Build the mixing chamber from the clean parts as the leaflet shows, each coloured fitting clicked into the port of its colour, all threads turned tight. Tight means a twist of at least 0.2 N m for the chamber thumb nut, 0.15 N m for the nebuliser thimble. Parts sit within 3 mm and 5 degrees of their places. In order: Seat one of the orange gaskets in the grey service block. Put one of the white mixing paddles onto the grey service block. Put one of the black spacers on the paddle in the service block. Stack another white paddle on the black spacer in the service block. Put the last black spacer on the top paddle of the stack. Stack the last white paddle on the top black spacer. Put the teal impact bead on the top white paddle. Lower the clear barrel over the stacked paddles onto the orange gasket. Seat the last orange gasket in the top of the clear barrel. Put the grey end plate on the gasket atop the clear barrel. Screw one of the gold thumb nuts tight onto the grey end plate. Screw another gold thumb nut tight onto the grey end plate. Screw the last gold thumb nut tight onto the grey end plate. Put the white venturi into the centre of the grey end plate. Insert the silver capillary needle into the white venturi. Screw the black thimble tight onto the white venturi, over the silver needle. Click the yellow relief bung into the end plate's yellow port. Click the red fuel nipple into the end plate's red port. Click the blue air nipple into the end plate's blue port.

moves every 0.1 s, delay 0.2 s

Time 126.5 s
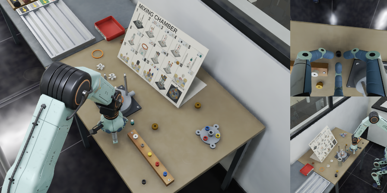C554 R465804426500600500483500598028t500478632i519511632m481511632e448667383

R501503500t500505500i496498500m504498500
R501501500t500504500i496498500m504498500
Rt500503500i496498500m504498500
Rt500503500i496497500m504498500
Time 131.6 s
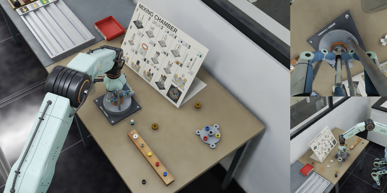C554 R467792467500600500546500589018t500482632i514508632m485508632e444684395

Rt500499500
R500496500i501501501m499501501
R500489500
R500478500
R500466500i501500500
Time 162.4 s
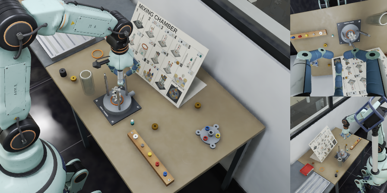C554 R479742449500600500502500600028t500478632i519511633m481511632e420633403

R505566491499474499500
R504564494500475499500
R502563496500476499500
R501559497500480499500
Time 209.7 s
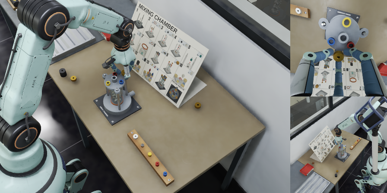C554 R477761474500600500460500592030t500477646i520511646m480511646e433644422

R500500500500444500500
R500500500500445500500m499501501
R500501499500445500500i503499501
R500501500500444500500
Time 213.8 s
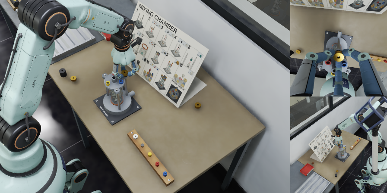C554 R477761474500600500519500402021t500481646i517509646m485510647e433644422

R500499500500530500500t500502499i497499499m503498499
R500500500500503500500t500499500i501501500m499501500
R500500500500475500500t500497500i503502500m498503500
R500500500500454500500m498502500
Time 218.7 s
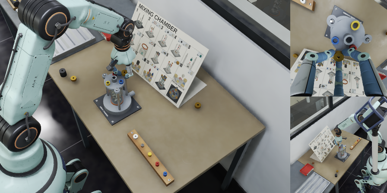C554 R477761474500600500460500592022t500481646i517509646m484510646e433644422

R500499500500555500500
R500499500500556500500
R500499500500556500500
R499499500500555500500
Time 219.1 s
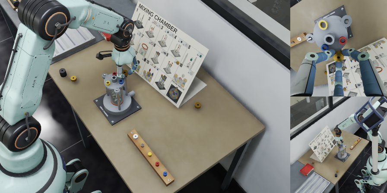C554 R477761474500600500542500591022t500481646i517509646m484510647e433644422

R499499500500555500500
R500499500500555500500
R500499500500554500500
R500499500500556499500
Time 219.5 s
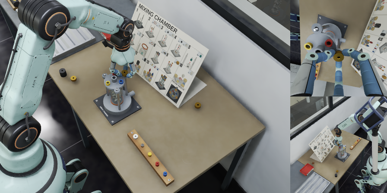C554 R477761474500600500596500529022t500481646i517509646m484510647e433644422

R500499500500556499500
R500499500500555500500
R500499500500556500500
R500499500500555500500
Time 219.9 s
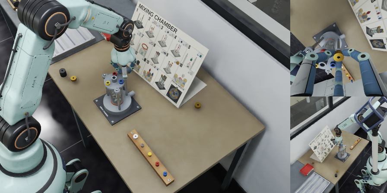C554 R477761474500600500586500449022t500481646i517509646m484510647e433644422

R500499500500555500500
R500499500500555500500
R499499500500556500500i488497495m509490494
R500500500500552499500t500505498i490498496m507492496
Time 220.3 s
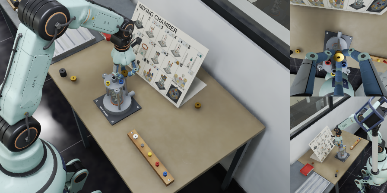C554 R477761474500600500520500402022t500481646i517509646m485511647e433644422

R500500500500530499500t500502500i497499499m503499499
R500500500500502500500t500499500i501500500m501503500
R500500500500475500500t500497500i503501500m499504500
R500500500500455500500
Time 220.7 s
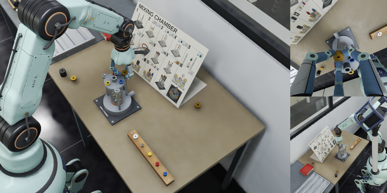C554 R477761474500600500454500411022t500481646i517509647m484510647e433644422

R499500500500447500500
R499501499500444500500
R500502499500443500500m500505500
R501502499500444500500m500505500
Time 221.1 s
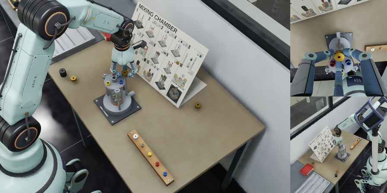C554 R477761474500600500508500400027t500478646i520510647m483510647e433644422

R500500500501445500500i501501500m498501500
R500500500501445500500t500499500m497499500
R500500500500446500500i500501500m497498500
R500500500500445500500i500501500m498498500
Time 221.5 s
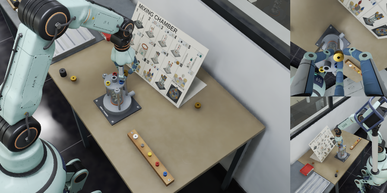C554 R477761474500600500581500441029t500478646i520510647m483515647e433644422

R500500500500444500500
R500500500500444500500
R500500500500445500500m500499500
R500500500500445500500
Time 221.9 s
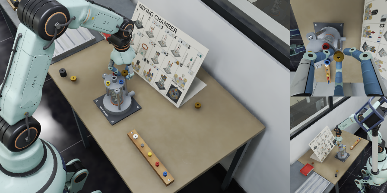C554 R477761474500600500598500520031t500477646i520511647m480512647e433644422

R500500500500446500500
R500500500500444500500
R500500500500445500500
R500500500500445500500
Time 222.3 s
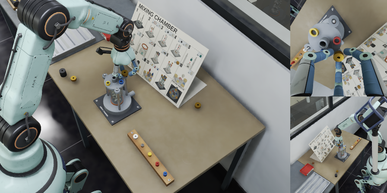C554 R477761474500600500551499586031t500477646i520512647m480512647e433644422

R500500500500444500500
R500500500500445500500
R500500500500444500500
R500500500500444500500
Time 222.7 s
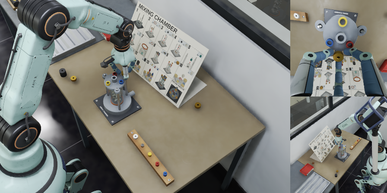C554 R477761474500600501471500596031t500477646i520512647m480512647e433644422

R500500500500446500500
R500500499500445500500
R500502498500444499500
R500502499500443499500i505498501
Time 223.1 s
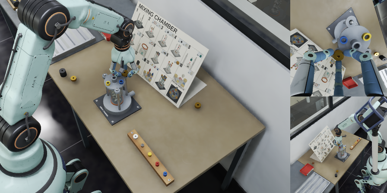C554 R477761475500600500410499543029t500477646i516514646m480512647e433644422

R500500500500445500500i502500501
R500500500500448500500t500504500i496498500m504498500
R500500500500472500500
R500500500500493500500i495498500m505497500
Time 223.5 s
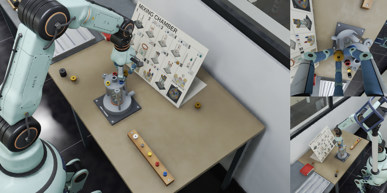C554 R477761474500600500408500460031t500477646i521511647m480512647e433644422

R500500500500502500500t500499501i495498500m505497500
Rt500502499i496498498m504498498
Rt500506498i493496496m507496496
Rt500509496i489494493m511493493
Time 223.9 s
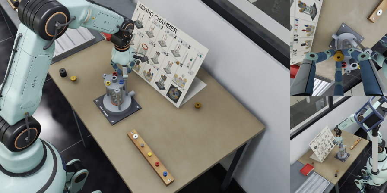C554 R477761474500600500420500440024t500480647i517510647m483510647e433644422

R500500500500504500500i489494494
R500499500500523500500t500507497
R500499500500543500500i489495495m511494495
R500499500500553500500
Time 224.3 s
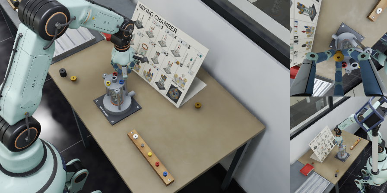C554 R477762474500600500416500446022t500481646i517508646m484509646e433644422

R500499500500555500500i489496495m510494495
R500499500500556500500
R500499500500555500500
R499500500500554500500i488499495
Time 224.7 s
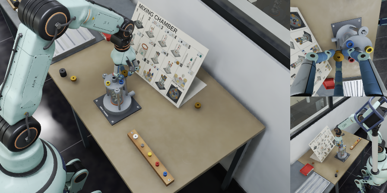C554 R477761474500600500402500522022t500481646i517508646m484510646e433644422

R499501500500554499500
R500500500500556499500
R500499500500555500500
R500500500500555500500
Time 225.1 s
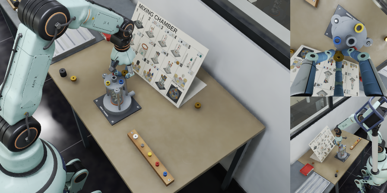C554 R477761474500600500450500586021t500482646i517508646m484510646e433644422

R500500500500555500500i487498495m510493495
R500499501500554500500
R500499501500554500500
R500500500500555500500
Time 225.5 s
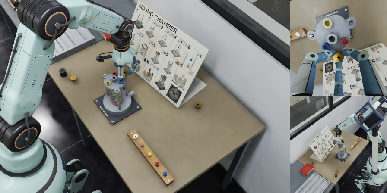C554 R477761474500600500530500595021t500482646i516509646m483509646e433644422

R500500500500554500500
R500499500500556500500
R500499500500555500500
R500500500500555500500i488498495m512495494
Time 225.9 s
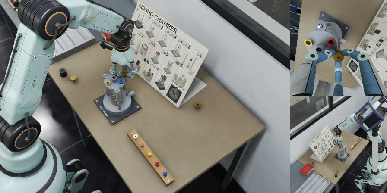C554 R477761474500600500591500543021t500482646i516509646m483509647e433644422

R500500500500554500500
R500499500500555500500
R500499500500555499500
R500499499500555499500
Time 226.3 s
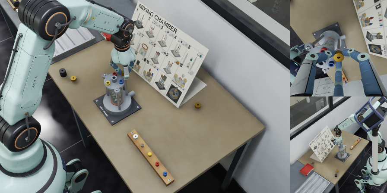C554 R477762474500600500592500462022t500482646i516509646m483510647e433644423

R500499499500554500500
R500499500500554500500
R500499500500550500500t500505498i491498496m509495496
R499500500500529500500t500502499i497500499m502497499
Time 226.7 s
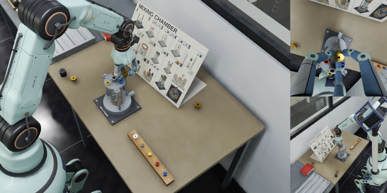C554 R477762474500600500534500406022t500482646i516509646m483510646e433644422

R499501500500502499500t500499500i501501500m497498500
R499501500500475499500t500497500i503502500m494499500
R499501500501456500500
R499502500501447500500m496500500
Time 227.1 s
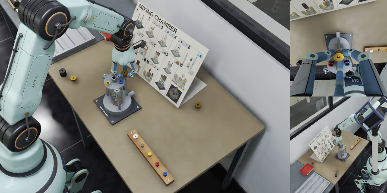C554 R477761474500600500507500400024t500480646i517510647m485512647e433644422

R500501500501445499500
R500500500500445499500i501501500
R500500500500445500500
R500500500500447501500t500499500
